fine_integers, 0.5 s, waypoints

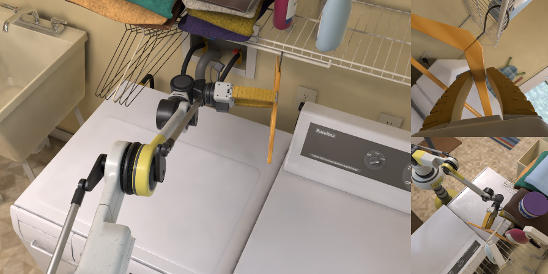R 848 -58 278, 26 -96 3, -50 -11 86, 32. Camera -28 -270 1133, 59 29 -75, 43 -90 -1
84762,-5843,27787,15642,-2136,6329,3247

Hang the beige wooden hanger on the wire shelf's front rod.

84681,-5556,27780,15632,-2153,6336,4253
